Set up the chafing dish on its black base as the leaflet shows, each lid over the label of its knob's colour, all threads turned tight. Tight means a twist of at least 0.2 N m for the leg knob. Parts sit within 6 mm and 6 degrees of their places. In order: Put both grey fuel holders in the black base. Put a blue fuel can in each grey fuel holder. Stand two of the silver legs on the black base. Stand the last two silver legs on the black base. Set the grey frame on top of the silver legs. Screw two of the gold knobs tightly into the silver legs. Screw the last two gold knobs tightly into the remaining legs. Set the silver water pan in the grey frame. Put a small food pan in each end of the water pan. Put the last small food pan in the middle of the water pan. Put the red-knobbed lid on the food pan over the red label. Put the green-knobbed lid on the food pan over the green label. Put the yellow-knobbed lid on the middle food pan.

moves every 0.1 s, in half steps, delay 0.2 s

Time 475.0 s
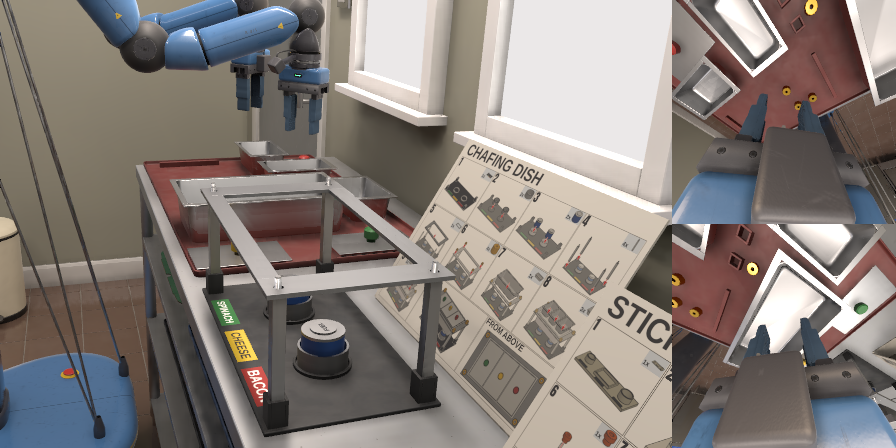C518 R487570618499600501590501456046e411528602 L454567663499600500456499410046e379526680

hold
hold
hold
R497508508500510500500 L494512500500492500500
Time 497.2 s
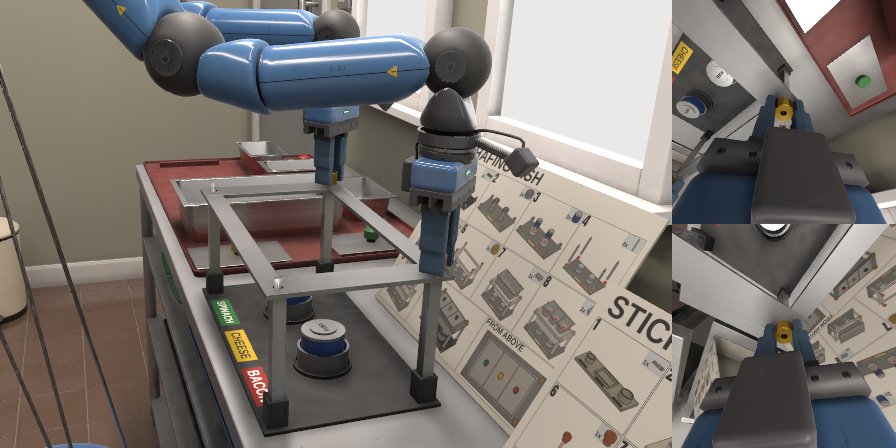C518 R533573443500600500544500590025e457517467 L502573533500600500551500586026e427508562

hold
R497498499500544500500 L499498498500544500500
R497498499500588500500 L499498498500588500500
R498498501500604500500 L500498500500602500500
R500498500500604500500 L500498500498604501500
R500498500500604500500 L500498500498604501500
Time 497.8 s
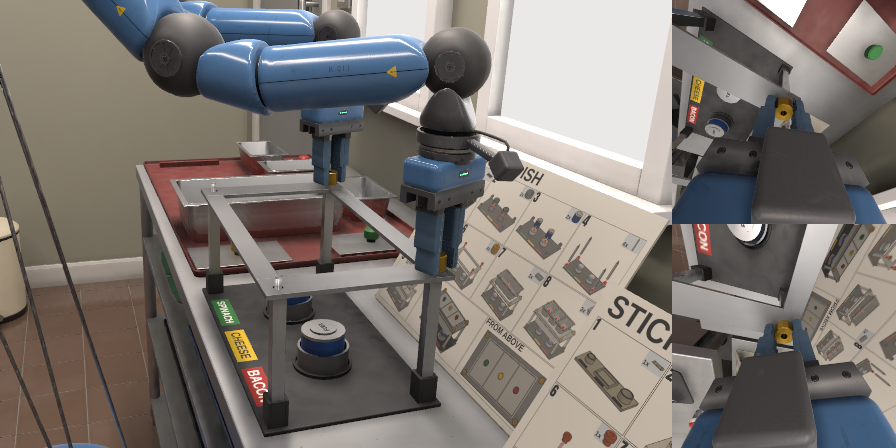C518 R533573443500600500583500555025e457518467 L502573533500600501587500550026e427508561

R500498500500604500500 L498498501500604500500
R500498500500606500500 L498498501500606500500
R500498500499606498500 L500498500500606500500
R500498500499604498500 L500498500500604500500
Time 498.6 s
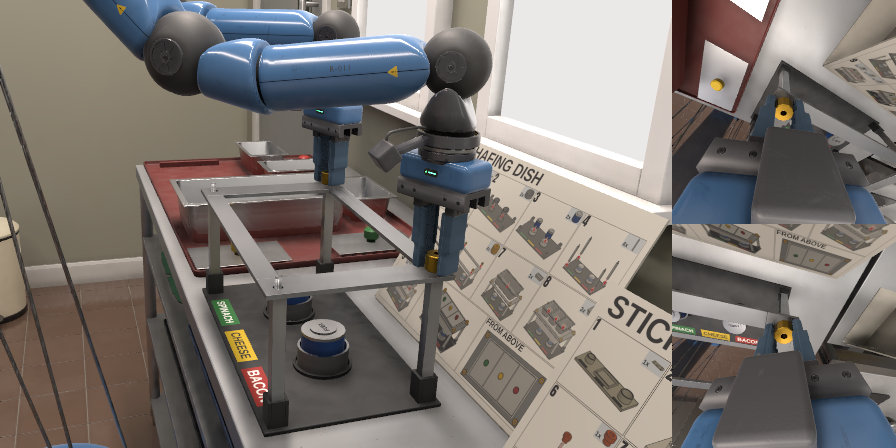C518 R533573443499600500562501422025e457517467 L502573533500600500556500417026e427508562

R502498499499604498500 L500498500500604500500
R502498499499604498500 L500498500500604500500
R501498497499606498500 L500498500500604500500
R501498497499604498500 L500498500500604500500
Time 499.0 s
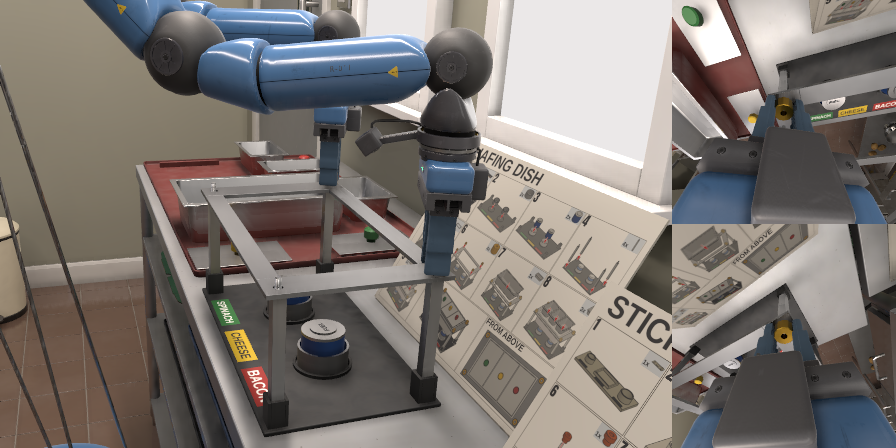C518 R533573443499600501488500401025e457517467 L502573533499600500481500402026e427508562

R501498497497604499500 L500498500499606498500
R499498498497606499500 L500498500499606498500
R499498498497604499500 L500498500501604497500
R499498498497604499500 L500498500501604497500
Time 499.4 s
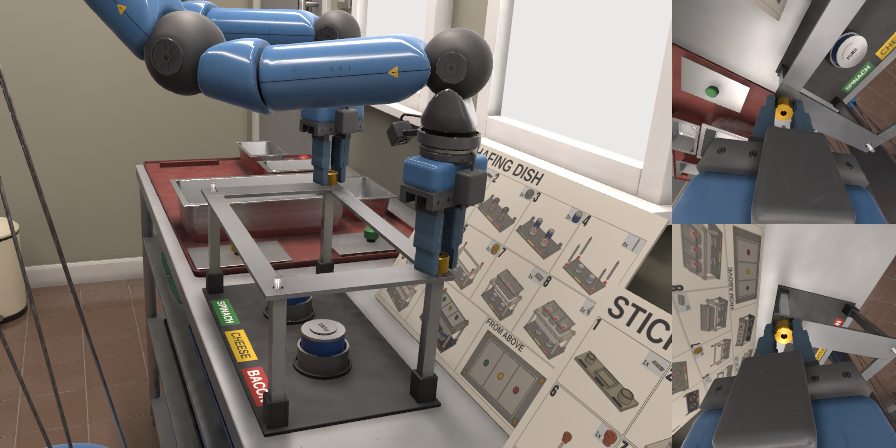C518 R533573444499600501421500439025e457517467 L502573533499600500416499445026e428508562

R499498498498604501500 L500498500499604498500
R499498498500606500500 L500498500500604500500
R499498498500606500500 L500498500499604498500
R499498498498604501500 L500498500499604498500
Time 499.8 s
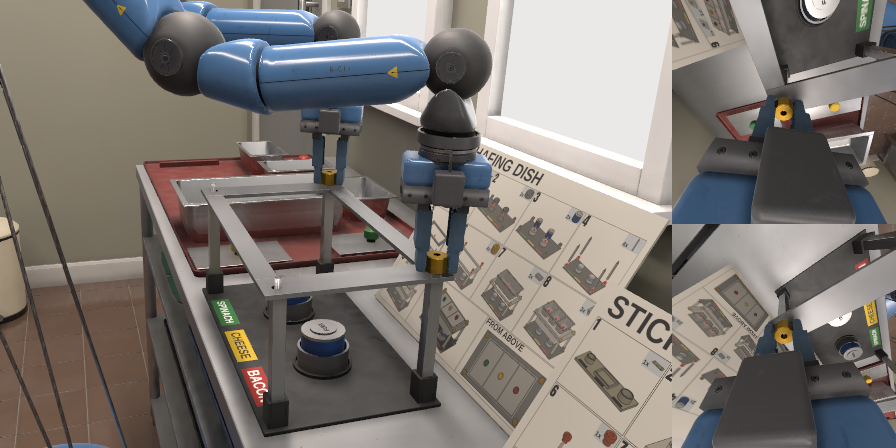C518 R533573443500600501403500524025e457517467 L502573533499600500405499531026e428508562

R499498498497604499500 L500498500499606498500
R499498498497604499500 L500498500499604498500
R500498500498604501500 L500498500499604498500
R500498500498604501500 L500498500499604498500
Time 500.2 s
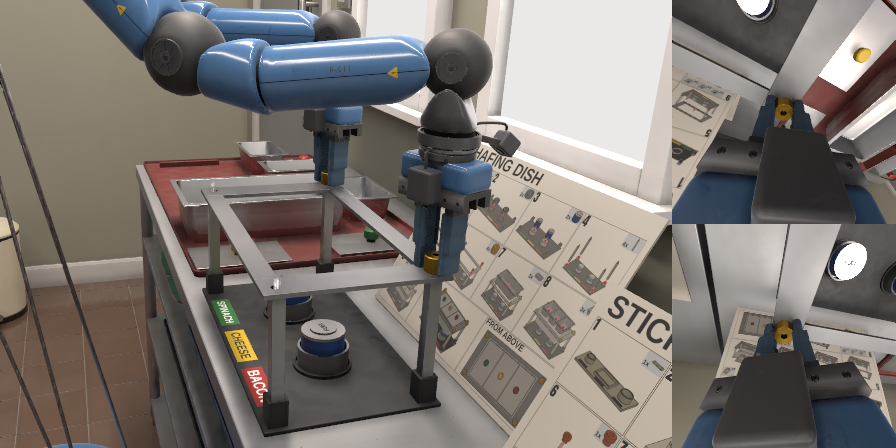C518 R533573443500600501449499586025e457517467 L502573533499600500455500589026e427508562

R497498499497596499511 L499498498499598498510
R497498499499560498500 L499498498499560498500
R499498498500522500500 L500498500500520500500
R500498500
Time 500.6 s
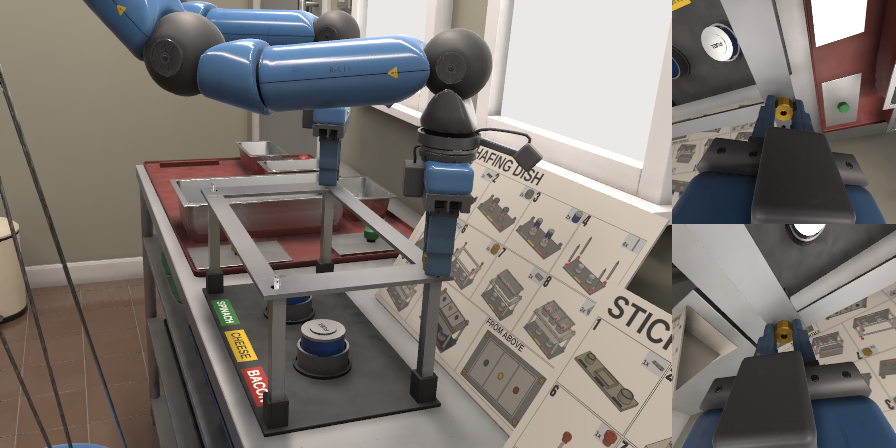C518 R533573443500600500509500600025e457517467 L502573533499600500517500599026e427508562

L500498500499500498500
hold
R498498501499492498500 L498500501500492500500
R498498501499456498500 L498500501500456500500
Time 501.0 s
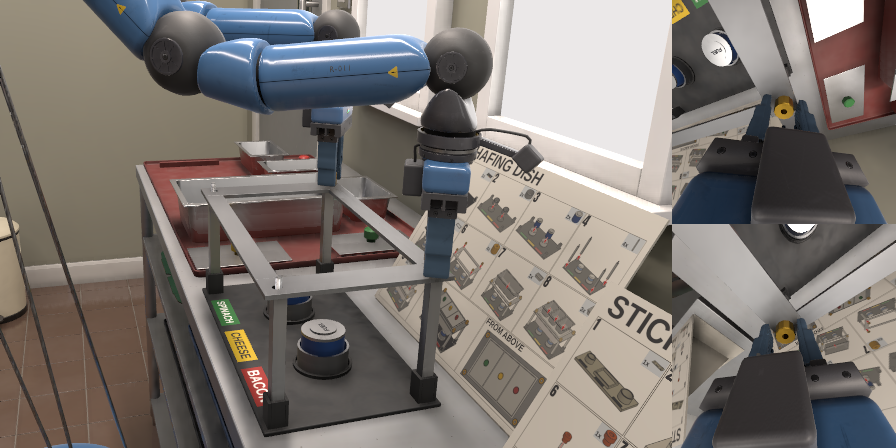C518 R533573443500600501514500599036e457517467 L502573533500600500520500598036e427508562

R500500500500416500500 L500500500500416500500
R500500500500398500500 L500500500500400500500
R500498500500396500500 L500498500500396500500
R498500501500396500500 L498498501500396500500
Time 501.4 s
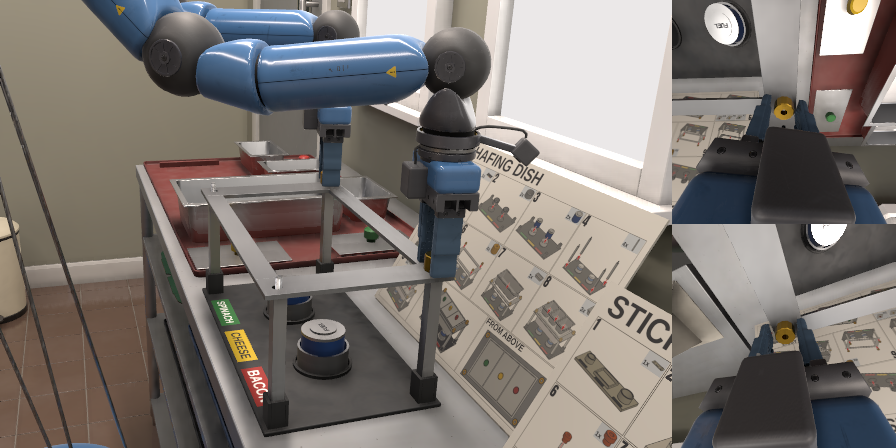C518 R533573443500600500471500596036e457518467 L502573533500600500478500598036e427508562

R500498500500396500500 L498500501500396500500
R500498500500396500500 L500500500500396500500
R500498500500396500500 L500498500500396500500
R498500501500396500500 L500498500500396500500
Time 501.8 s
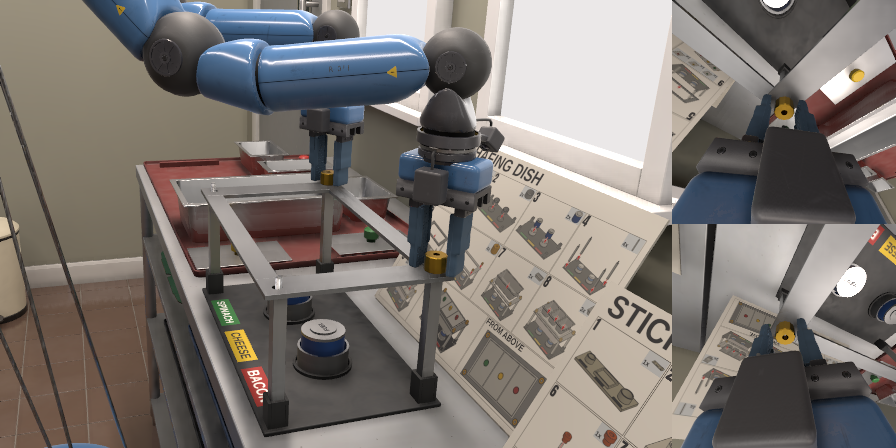C518 R533573443500600500411500546036e457517467 L502573533500600500415500553036e427509562

R498500501500396500500 L497500499500396500500
R500500500500396500500 L499500498500396500500
R500498500500396500500 L500498500500396500500
R500498500500396500500 L500498500500396500500
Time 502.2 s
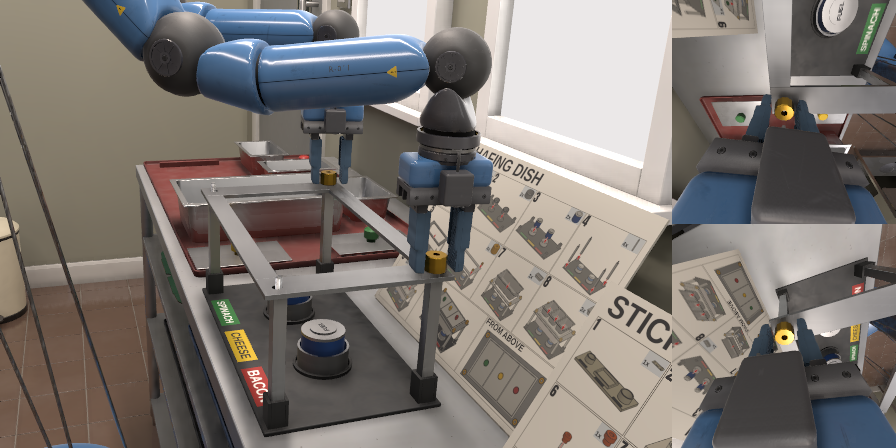C518 R533573443500600500405500470036e457517467 L502573533500600500403500477036e427509562

R498498501500396500500 L498500501500396500500
R498498501500396500500 L498500501500396500500
R500500500500396500500 L500498500500394500500
R500500500500396500500 L500498500500396500500
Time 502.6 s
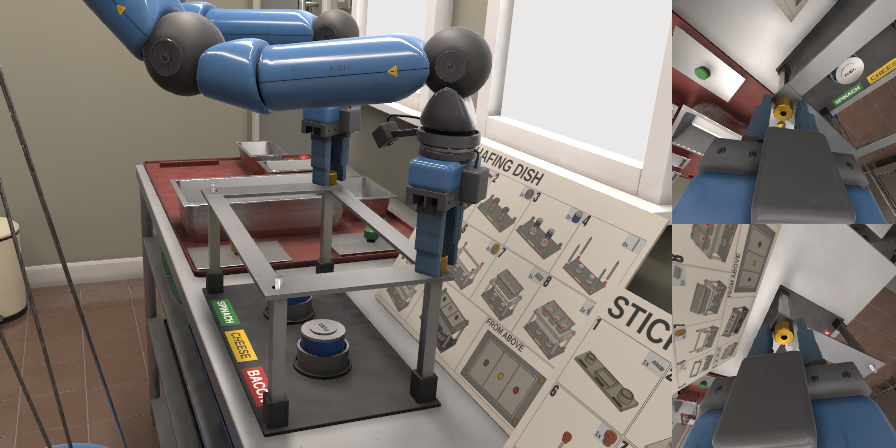C518 R533573443500600500464500407036e457517467 L502573533500600500457500410036e427509562

R500498500500396500500 L500500500500396500500
R500498500500396500500 L498500501500396500500
R500498500500396500500 L500498500500396500500
R498500501500396500500 L500498500500396500500
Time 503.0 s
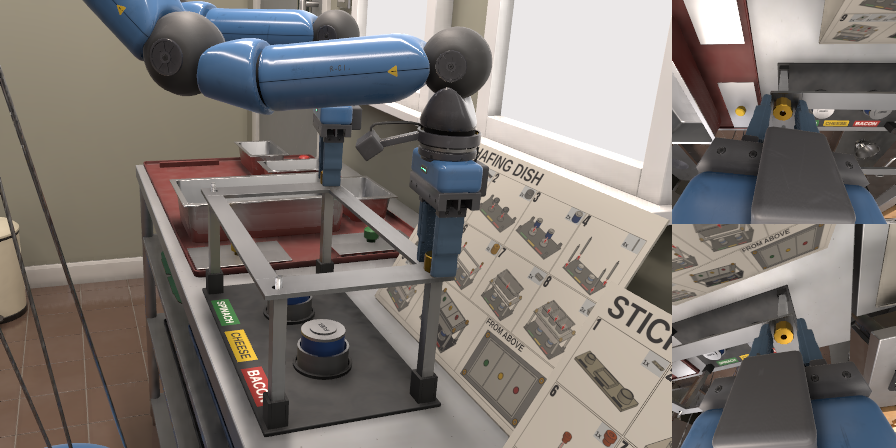C518 R533573443500600500541500409036e457517467 L502573533500600500535500406036e427508562

R498500501500396500500 L500498500500396500500
R500500500500396500500 L498500501500396500500
R500498500500396500500 L498500501500396500500
R500498500500396500500 L500500500500396500500
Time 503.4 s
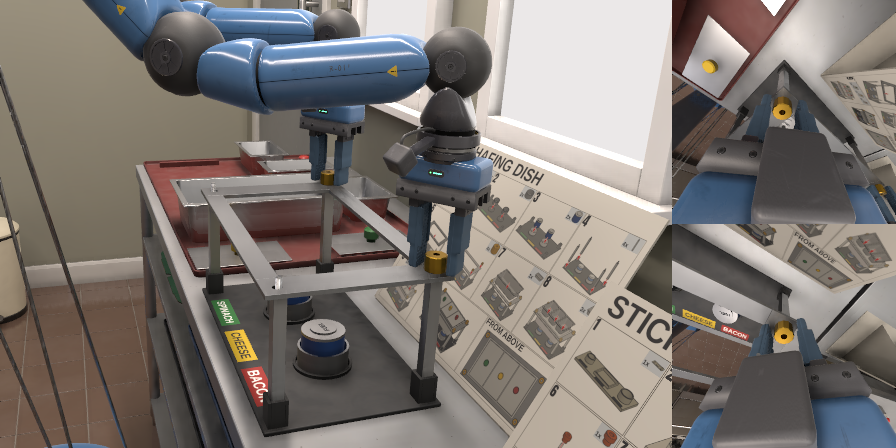C518 R533573443500600500594500465036e457517467 L502573533500600500591500459036e427508562

R498498501500396500500 L500498500500394500500
R500500500500396500500 L500498500500396500500
R500500500500396500478 L500500500502396499478
R500498500502396499500 L500500500502396499500
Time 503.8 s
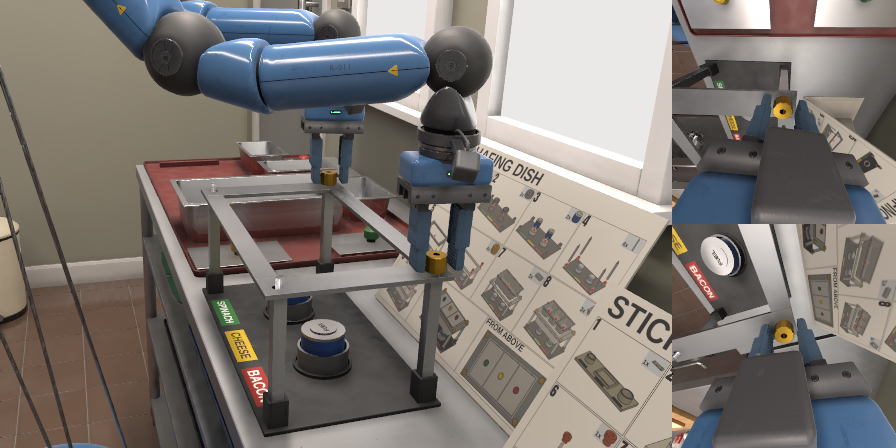C518 R533573443500600500594500533036e457517467 L502573533499600500596501528036e428508562

R498498501502402499500 L500498500499402498500
R498498501500440500500 L498498501499440498500
R500500500500480500500 L498500501500480500500
hold
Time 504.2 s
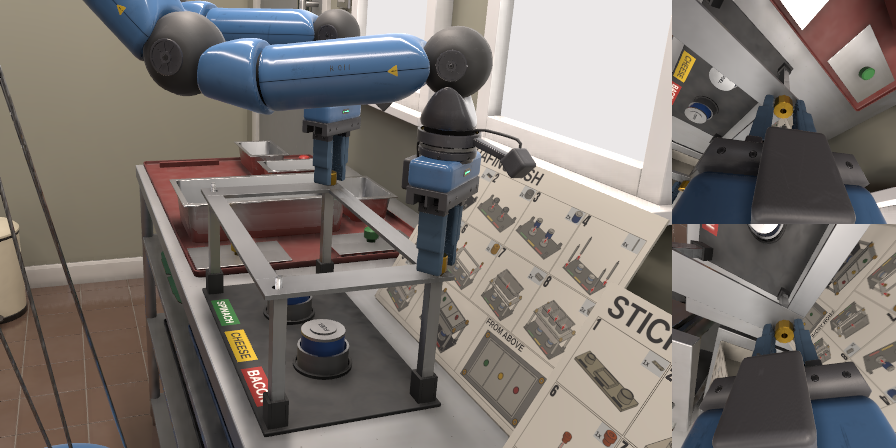C518 R533573443500600500548500588026e457517467 L502573533500600500553500585026e427508562

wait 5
L498502501
R500502500
hold
hold
R500502500499544498500 L498502501501544502500
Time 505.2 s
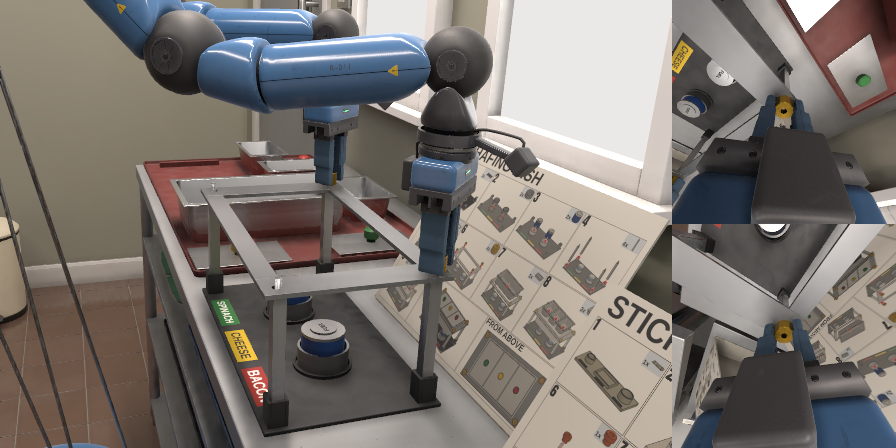C518 R533573443500600500545500589026e457517467 L502573533500600500551500586025e427508562

R500502500500588500500 L498502501501588502500
R500502500500602500500 L498502501501602502500
R500502500500604500500 L498502501501604502500
R500502500500606500500 L498502501501606502500
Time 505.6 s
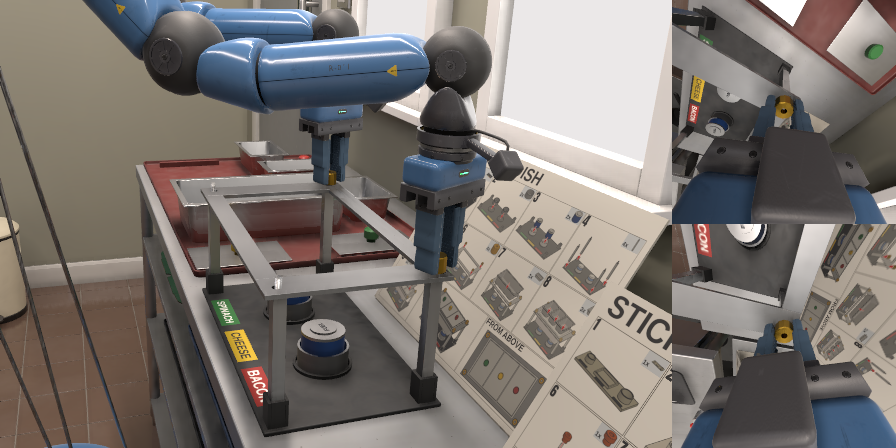C518 R533573443500600500578500563026e457517467 L502573533500600500581500558025e427509562

R500502500500606500500 L500502500500604500500
R500502500500604500500 L501502502500604500500
R502502499500604500500 L501502502501604502500
R503502501500604500500 L501502502501604502500
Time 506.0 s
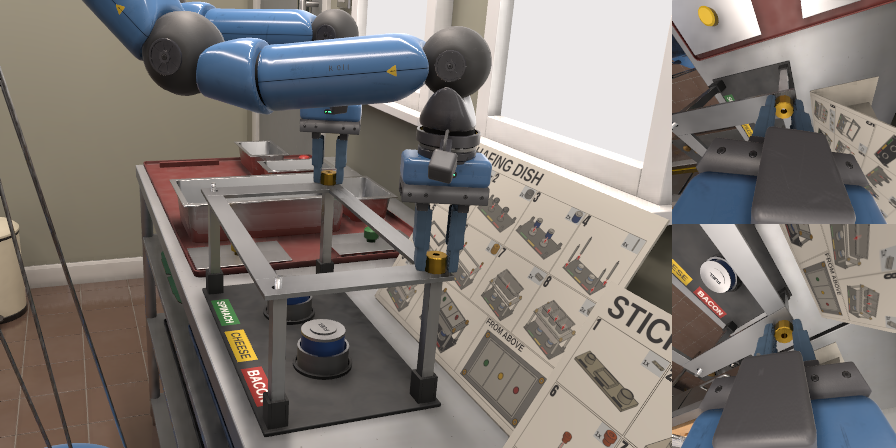C518 R533573443500600500599500489026e457517467 L501573533500600500599500483025e427509562

R503502501500604500500 L501502502500604500500
R502502499500604500500 L501502502502604499500
R502502499499604498500 L500502500502604499500
R502502499499604498500 L503502501500604500500
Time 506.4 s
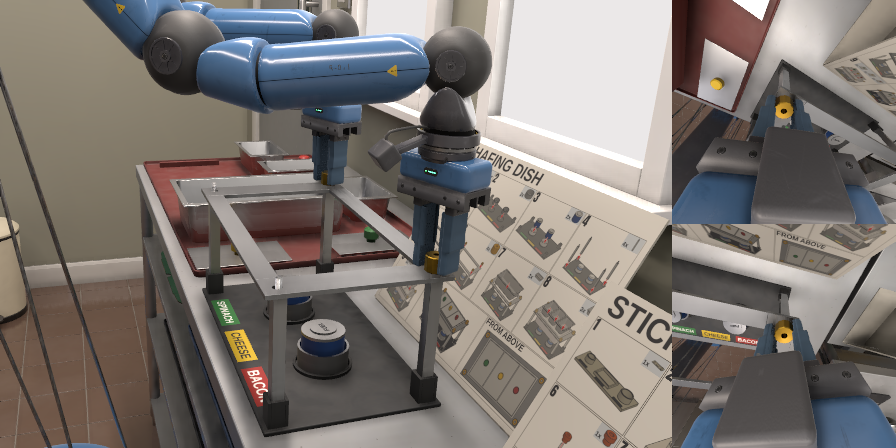C518 R533573443500600501554501416026e457517467 L501573533500600500548500412025e427509562

R502502499500604500500 L503502501500606500500
R502502499500604500500 L502502499502604499500
R502502499500606500500 L502502499502604499500
R502502499498606501500 L502502499500604500500
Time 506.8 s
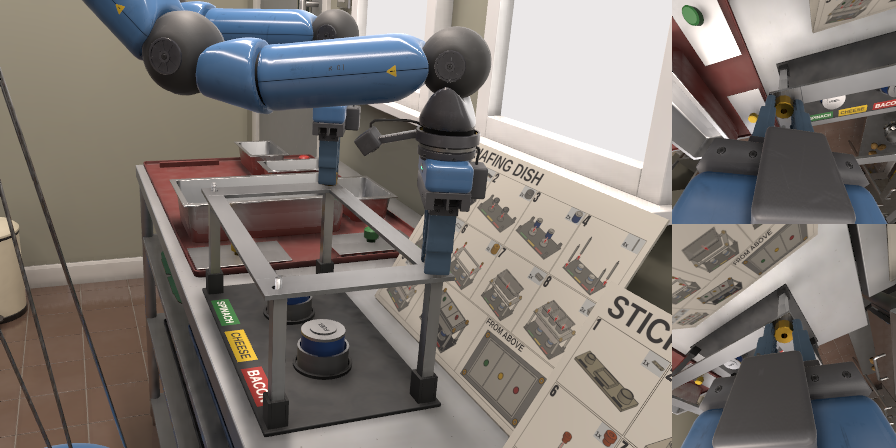C518 R533573443500600501487501401026e457517467 L501573533500600500481500402025e427508562

R502502499498604501500 L502502499500604500500
R502502499500604500500 L502502499500604500500
R501502497499604498500 L502502499500604500500
R501502497500604500500 L502502499500604500500
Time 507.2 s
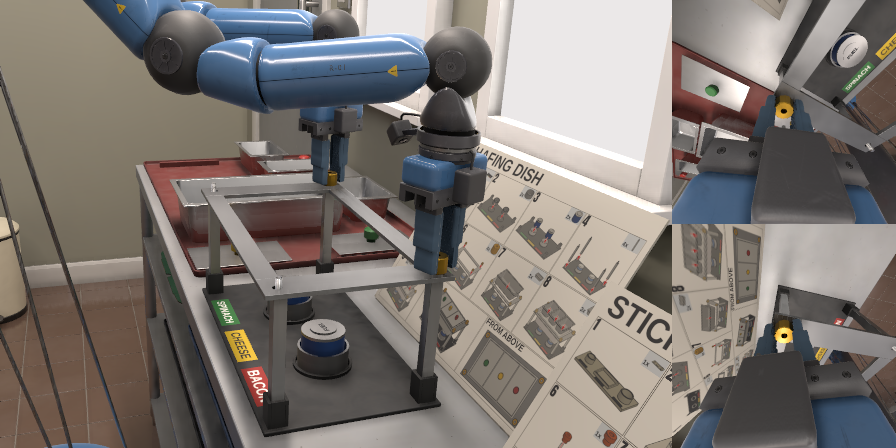C518 R533573443500600501414500448026e457517467 L501573533499600500412499453025e427508562

R502502499500604500500 L499502498500606500500
R502502499498604501500 L499502498500604500500
R502502499498604501500 L499502498500604500500
R499502498499604498500 L499502498500604500500
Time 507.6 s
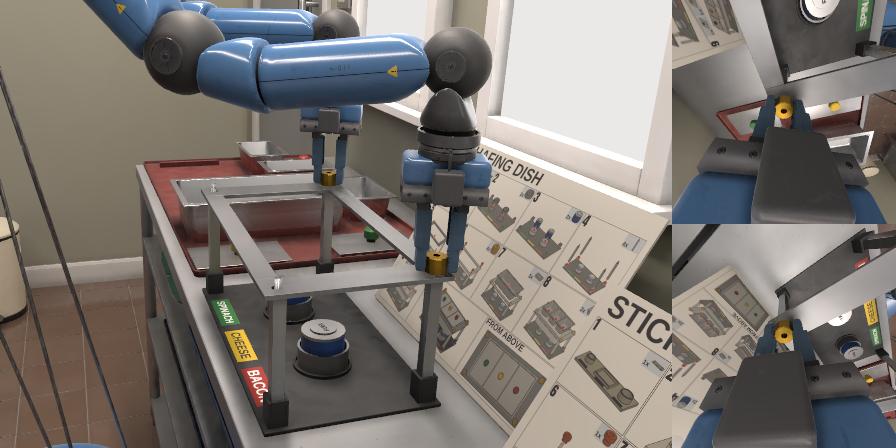C518 R533573443500600500403499525026e457517467 L501573533500600500405500530025e427508562

R499502498499604498500 L499502498500604500500
R501502497500604500500 L499502498500606500500
R502502499500604500500 L500502500500606500500
R500502500498604501500 L500502500498604501500
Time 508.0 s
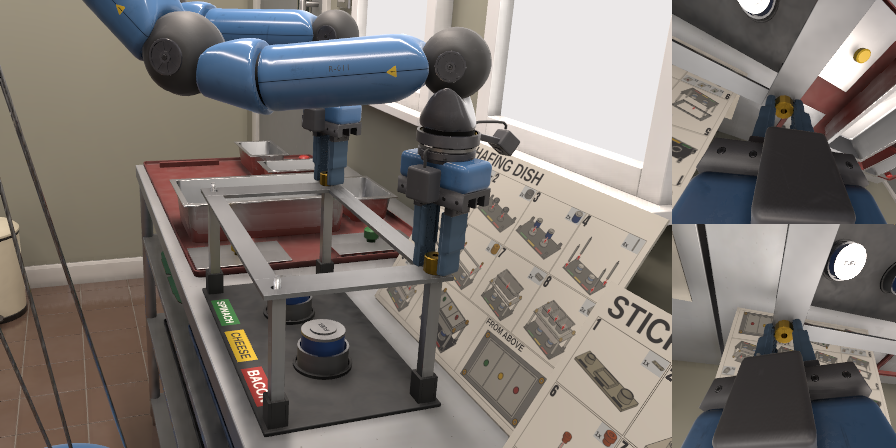C518 R533573443500600501441499581026e457517467 L501573533500600500446500584025e427508562

R500502500497598499510 L500502500500596500511
R500502500499560498500 L499502498500560500500
R499502498500522500500
L502500499500504500500
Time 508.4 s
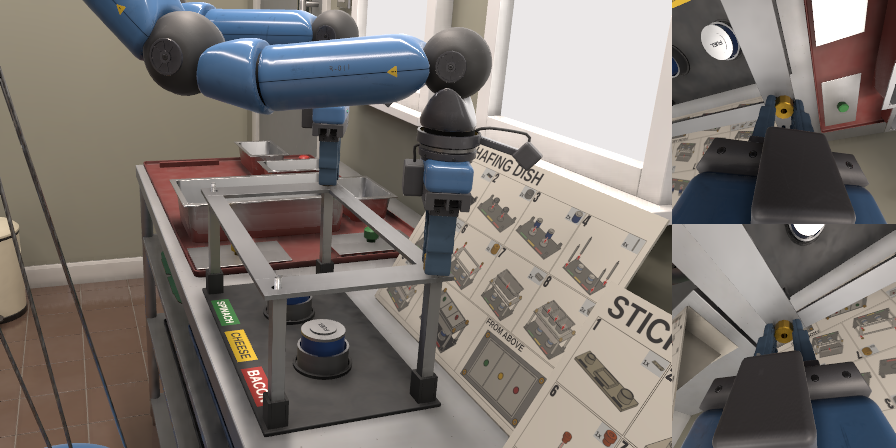C518 R533573443500600500510500600026e457517467 L501573533500600500516500599028e427509562

R502498499500492500500 L502498499500494500500
R501498502499454498500 L500498500500456500500
R498498501499416498500 L498498501500416500500
R498498501500400500500 L498498501500398500500
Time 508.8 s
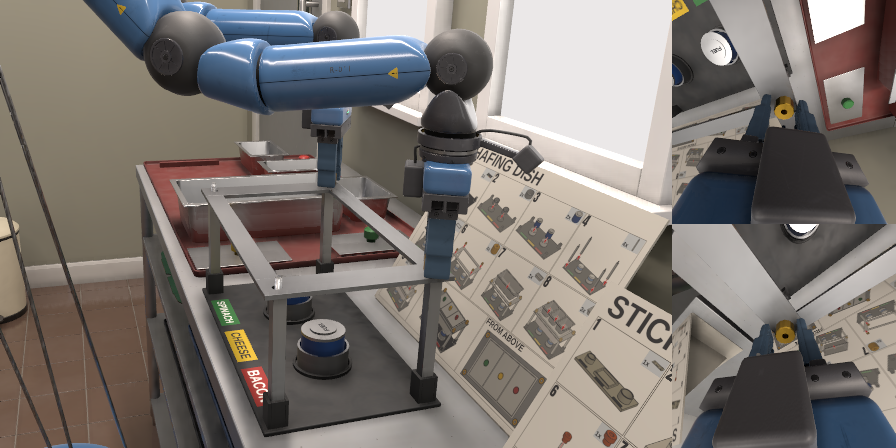C518 R534573443500600501507499600036e457517467 L502573533500600500514500599036e427508562

R500498500500398500500 L500500500500396500500
R500500500500396500500 L500500500500396500500
R500500500500396500500 L500498500500396500500
R500500500500396500500 L500500500500396500500
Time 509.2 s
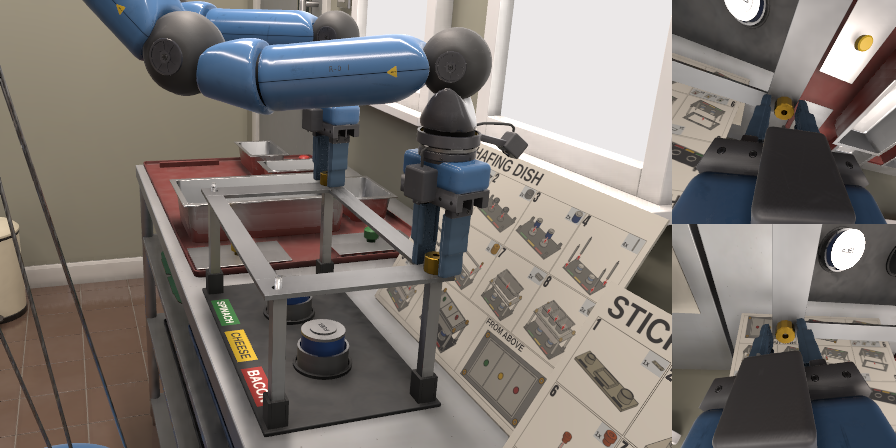C518 R533573443500600500430500571036e457517467 L502573533500600500434500575036e427508562

R498500501500396500500 L498500501500396500500
R498498501500396500500 L498498501500396500500
R500498500500396500500 L498498501500396500500
R500498500500396500500 L500500500500396500500
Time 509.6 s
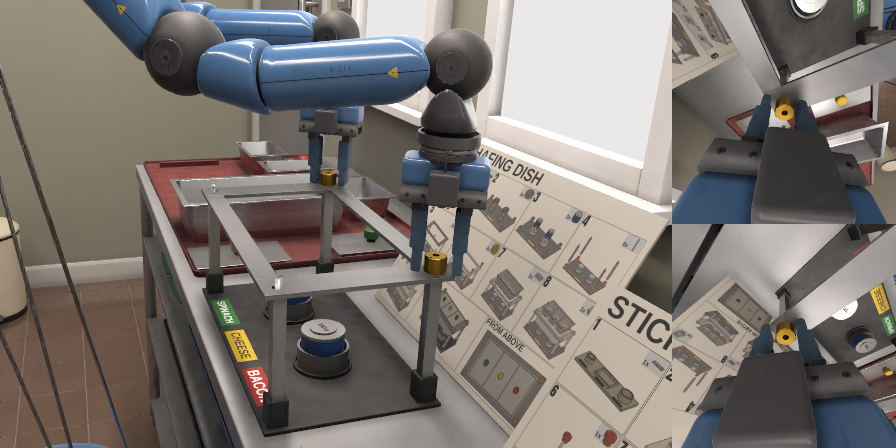C518 R533573443500600500400500500036e457517467 L501573533500600500400500506036e427509562

R500500500500396500500 L500500500500398500500
R500500500500396500500 L500498500500396500500
R498500501500396500500 L500500500500396500500
R498498501500396500500 L500500500500396500500
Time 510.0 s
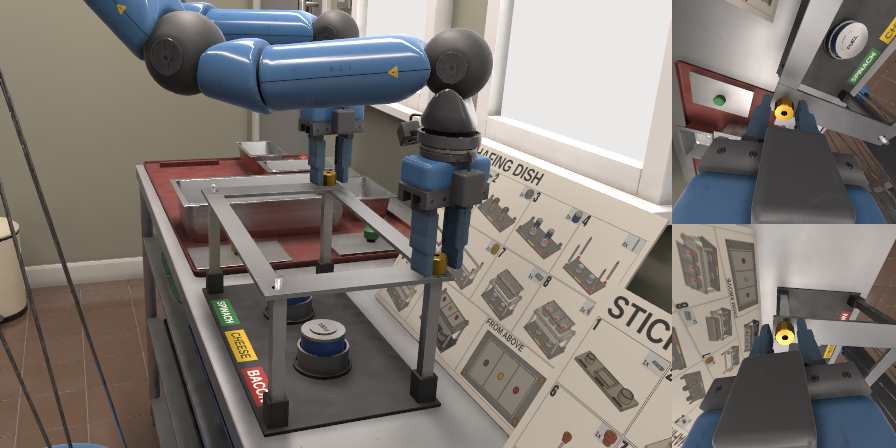C518 R533573443500600500430500428036e457517467 L502573533500600500426500433036e427509562

R500498500500396500500 L498498501500396500500
R500498500500396500500 L498498501500396500500
R498500501500396500500 L500500500500396500500
R498500501500396500500 L500500500500396500500
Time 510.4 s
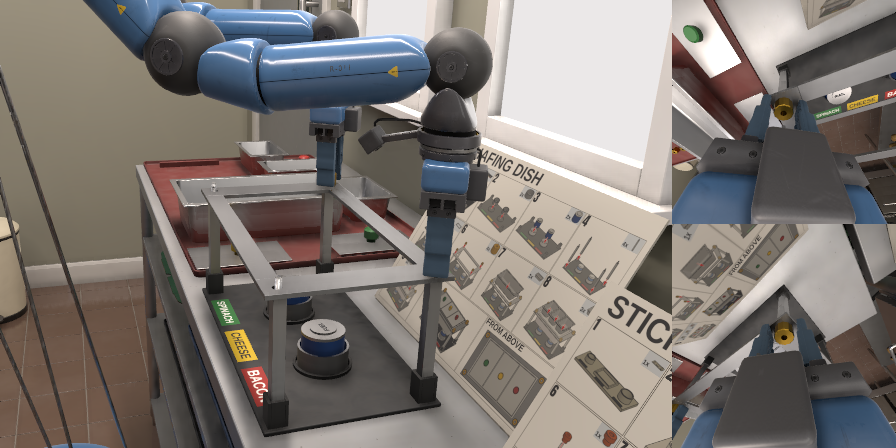C518 R533573443500600500502500400036e457517467 L501573533500600500496500400036e427509562

R500500500500396500500 L500498500500398500500
R500498500500396500500 L500498500500396500500
R500498500500396500478 L500500500500396500478
R500498500500396500500 L498500501500396500500
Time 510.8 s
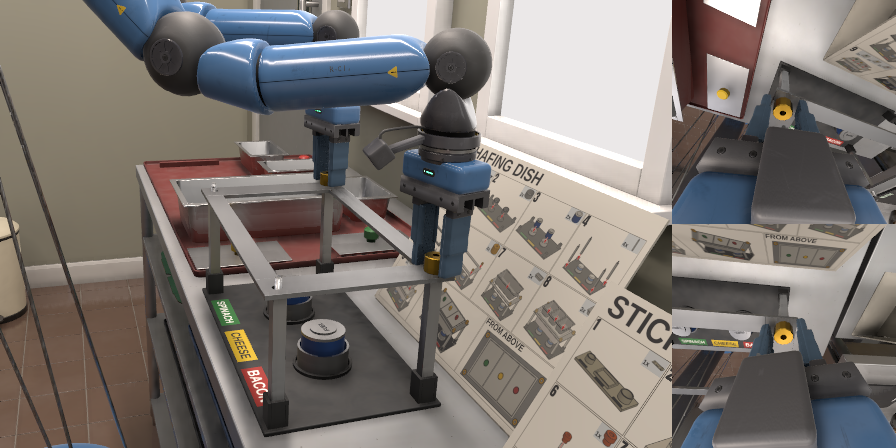C518 R533573443500600500565500424036e457517467 L502573533500600500560500420036e427509562

R500500500500404500500 L498498501500402500500
R498500501500440500500 L500500500500440500500
L500500500500480500500
R500498500500496500500
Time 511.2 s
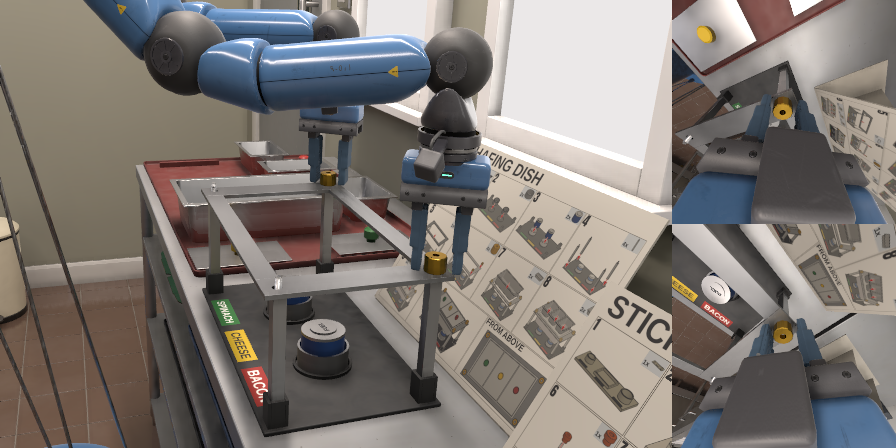C518 R533573443500600500599500487036e457517467 L501573533500600500598500481029e427508562

hold
hold
hold
hold
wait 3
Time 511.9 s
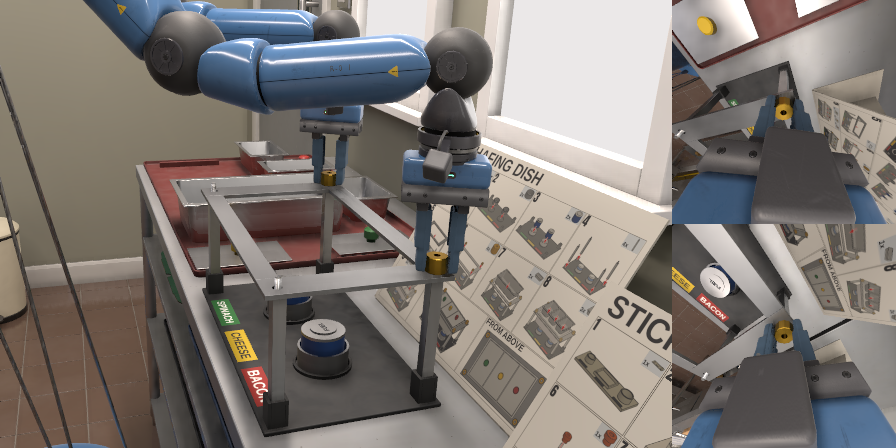C518 R533573443500600500600500491026e457517467 L502573533500600500599500484025e427508562

R500498500500544500500 L500500500500544500500
R500498500500588500500 L500500500500588500500
R500498500499604498500 L500500500500602500500
R500498500499604498500 L498500501500604500500
R500498500500604500500 L498500501500604500500
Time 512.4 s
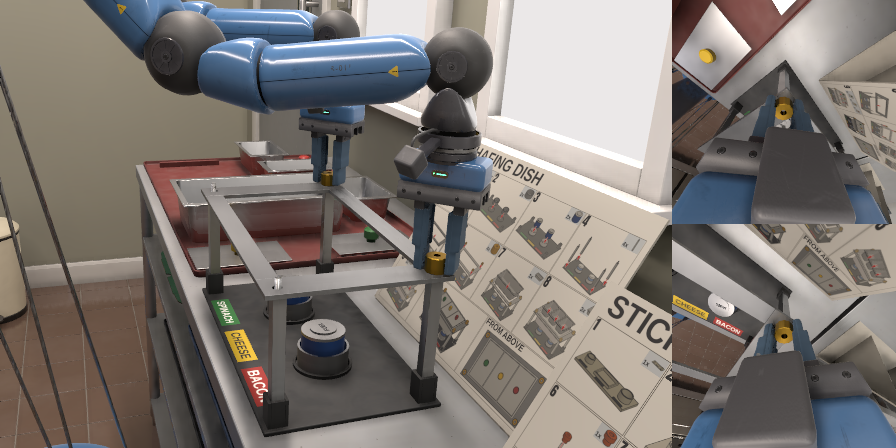C518 R533573443500600500582500442026e457517467 L502573533500600500578500437025e427508562

R502498499499600498500 L500500500500600500500
R502498499499576498500 L500500500500576500500
R502498499499548498500 L500500500500548500500
R502498499499536498500 L500500500500536500500
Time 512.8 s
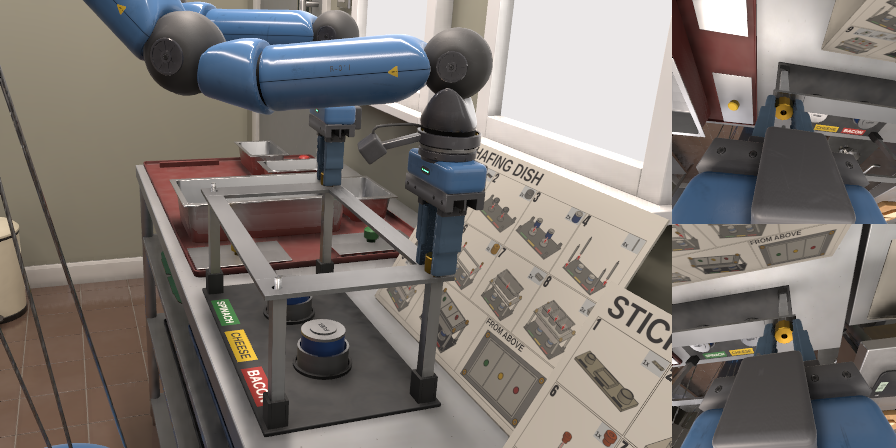C518 R533573443499600500530500405026e457517467 L502573533500600500523500403025e427509562

R502498499499534498500 L500500500500534500500
R502498499499534498500 L500500500500534500500
R502498499499540498500 L500500500500540500500
R502498499499564498500 L500500500500564500500
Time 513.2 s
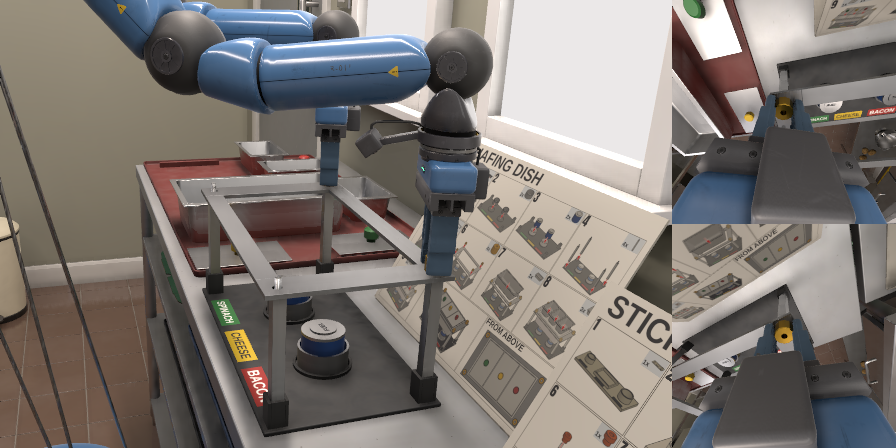C518 R533573443499600500498500400026e457517467 L502573533500600500491500400025e427508562

R502498499499590498500 L500500500500588500500
R501498497499602498500 L500500500500600500500
R501498497499600498500 L500500500500600500500
R501498497500574500500 L500500500500576500500
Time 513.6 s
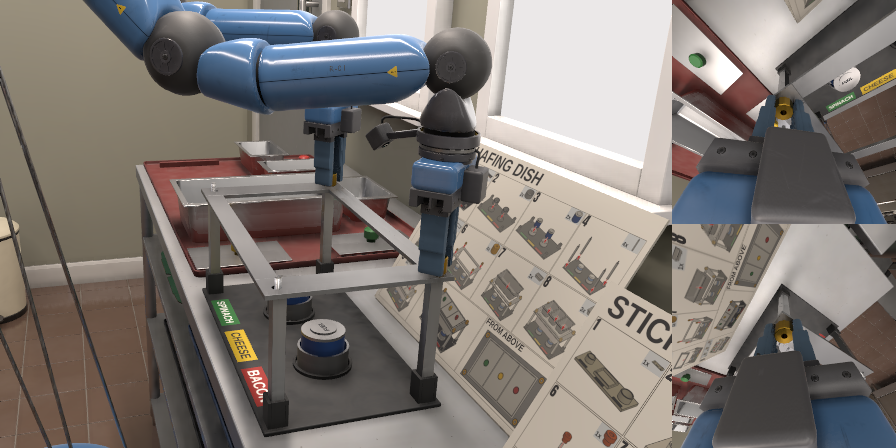C518 R533573443499600500449500414026e457517467 L501573533500600500444500417025e427508562

R501498497500550500500 L500500500500548500500
R498500501500486500500 L500500500500486500500
L500500500500472500500
hold
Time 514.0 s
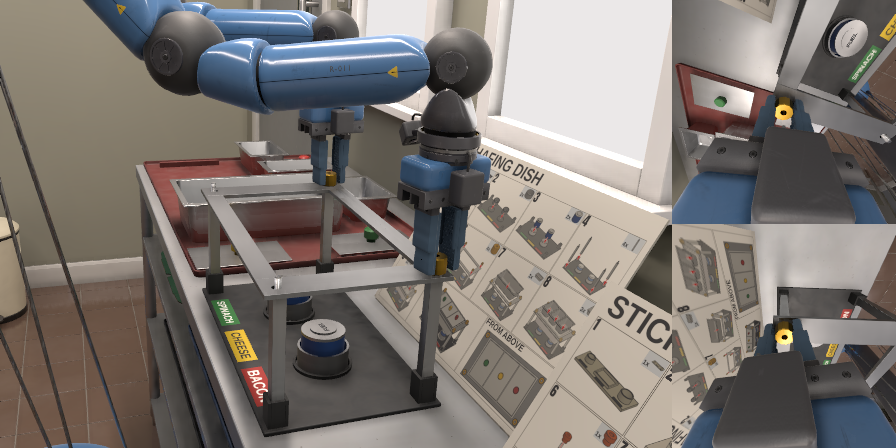C518 R533573443500600500420500440025e457517467 L501573533500600500417500445026e427509562

R498500501
hold
R498500501500512500500 L500500500500508500500
R498500501500546500500 L500500500500542500500
R498500501500576500500 L500500500500578500500
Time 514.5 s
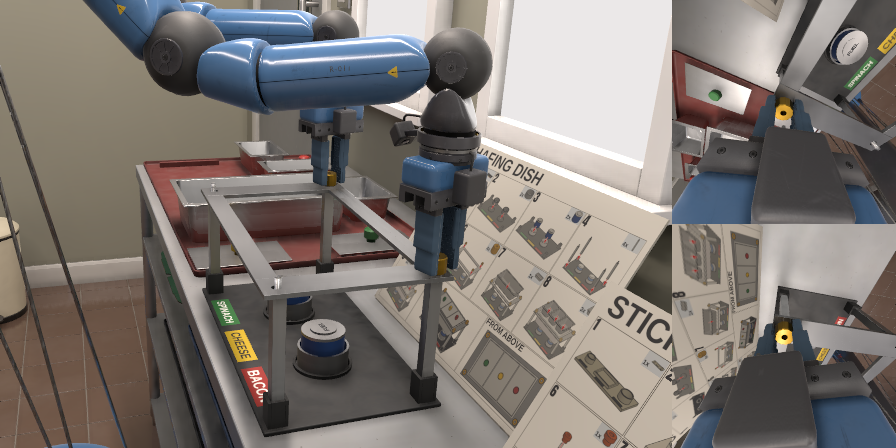C518 R533573443500600500423500436025e457517467 L501573533500600500418500442025e427508562

R499500503500588500500 L500500500500592500500
R499500503500590500500 L501500502500592500500
R500500500500592500500 L501500502500592500500
R500500500500592500500 L501500502500592500500
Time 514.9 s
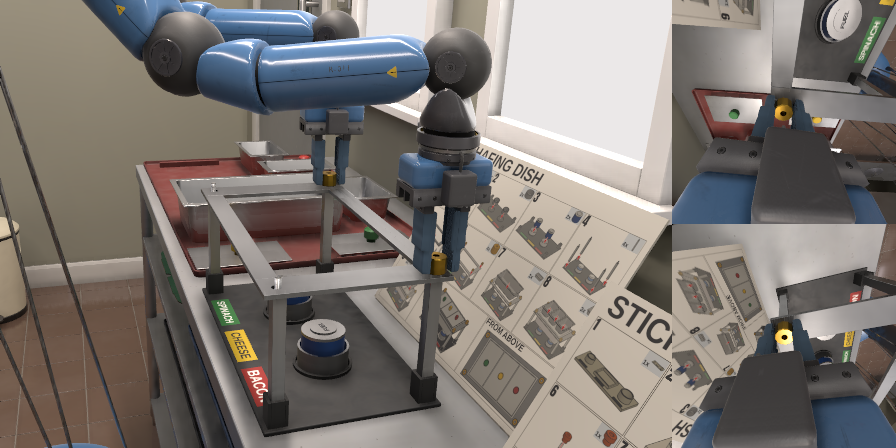C518 R533573443500600500401500486026e457518467 L501573533500600500400500493026e427508562

R500500500500592500500 L500500500500592500500
R500500500500592500500 L500500500500592500500
R500500500500592500500 L500500500500590500500
R500500500500582500500 L500500500500582500500
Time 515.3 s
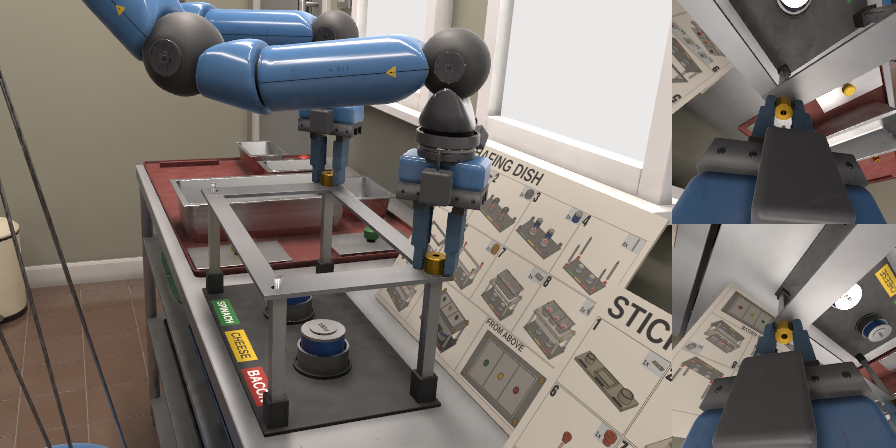C518 R533573444500600500414500551027e457518467 L501573533500600500418500557026e427509562

R500500500500546500500 L500500500500548500500
hold
hold
hold
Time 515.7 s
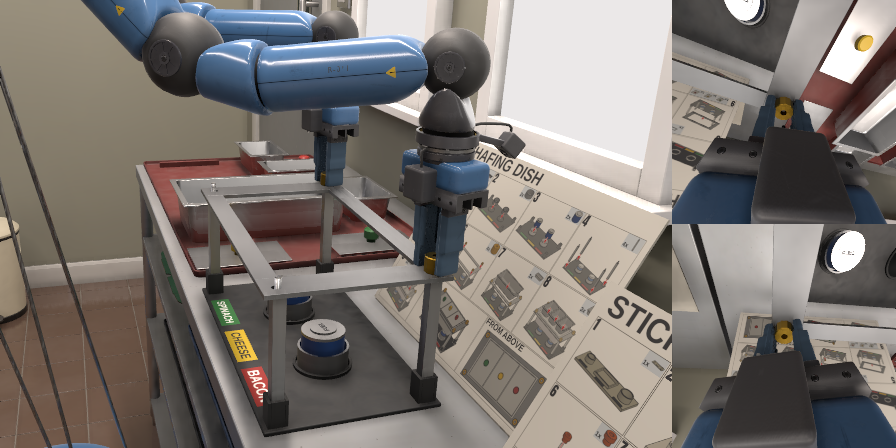C518 R533573444500600500444500583026e457518467 L501573533500600500451500587026e427509562

hold
hold
R500502500
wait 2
R500502500500526500500 L501500497500524500500
R500502500500544500500 L501500497500542500500
R500502500500534500500 L500500500500534500500
hold
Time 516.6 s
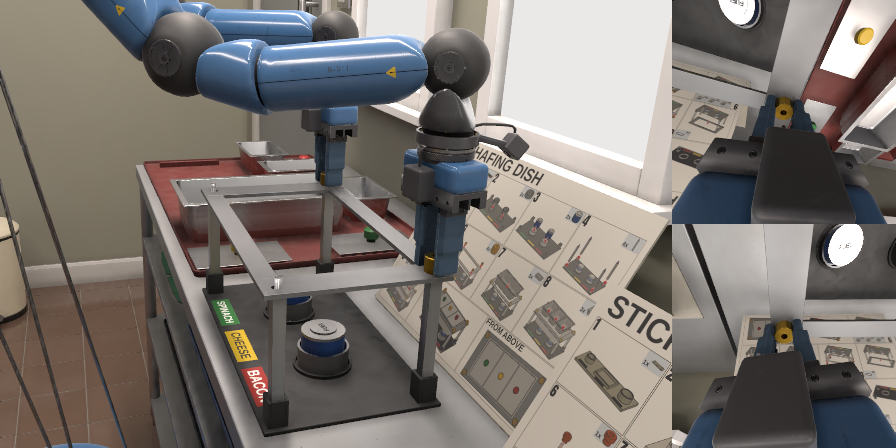C518 R533573444500600500454500589026e457518467 L501573533500600500460500592026e427509562

hold
R500502500500502500518 L499500498500502500518
hold
hold
hold
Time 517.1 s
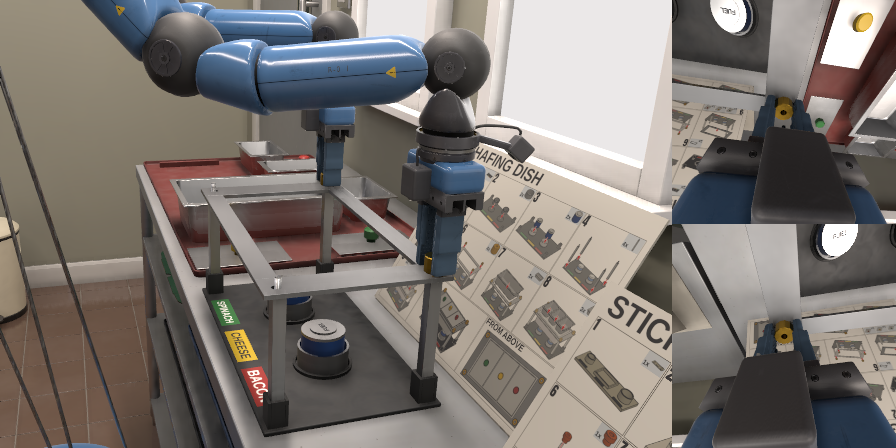C518 R533573444500600500464500593026e457518467 L501573533500600500469500595026e427509562

hold
R500500500
R500498500500492500500 L501498502500494500500
R498498501500454500500 L501498502500464500500
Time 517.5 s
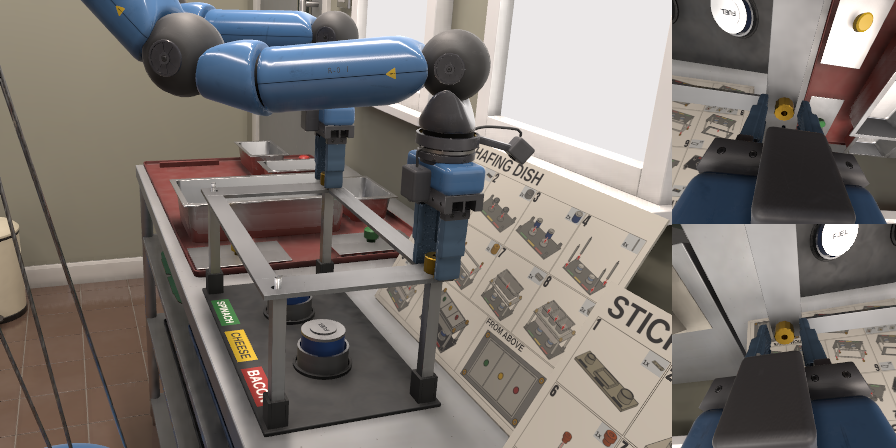C518 R533574443500600500464500593044e457518467 L501573533500600500470500595044e427509562

R498498501500414500500 L500498500500430500500
R498498501500398500500 L500500500500414500500
R500498500500396500500 L500500500500412500500
R500500500500394500500 L500498500500412500500
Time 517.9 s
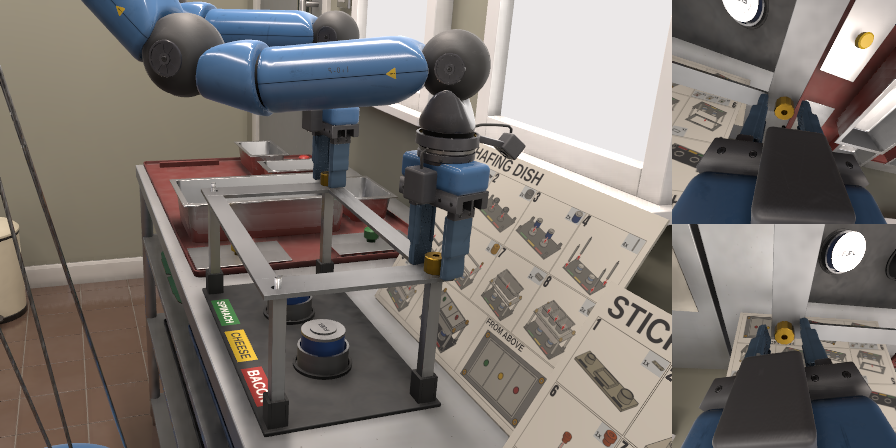C518 R533573444500600500428500569044e457518467 L502573533500600500438500579044e427508562

R500500500500394500500 L498498501500412500500
R500498500500394500500 L498500501500412500500
R500498500500402500500 L498500501500412500500
R500498500500438500500 L500498500500412500500
